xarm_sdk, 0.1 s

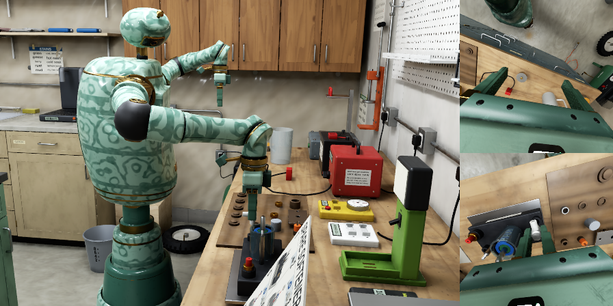R 380 -460 125, 0 0 -100, 14 99 0, 19. L 309 341 310, 0 0 -100, 0 100 0, 110. Base. Camera 276 -1489 542, 4 97 -24, 100 -4 1
right.set_servo_cartesian([380.4, -459.6, 125.2, 179.9, 0.1, 171.7])
right.set_gripper_position(144)
left.set_servo_cartesian([309.1, 340.8, 309.8, 180.0, -0.1, -179.9])
left.set_gripper_position(850)
base.move(0.0, 0.0, 0.0)

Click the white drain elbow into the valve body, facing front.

right.set_servo_cartesian([380.5, -459.6, 121.7, 179.9, 0.1, 171.7])
right.set_gripper_position(77)
left.set_servo_cartesian([309.1, 340.9, 309.7, 180.0, 0.0, -179.9])
base.move(0.0, -0.2, 0.0)
